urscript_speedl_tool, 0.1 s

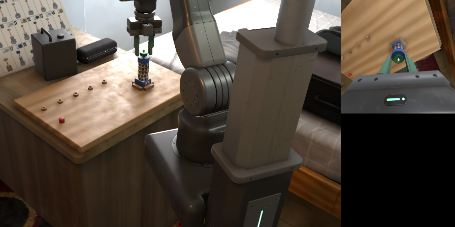R -55 635 1333, 0 100 0, 94 0 35, 37. Base. Camera 797, 3 55 83, 100 -6 0

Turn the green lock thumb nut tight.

speedl(in_tool([-0.006, 0.003, 0.000, 0.01, 0.00, -1.89]), a=5)
rq_move(169)
set_base([0.000, 0.000, 0.00])
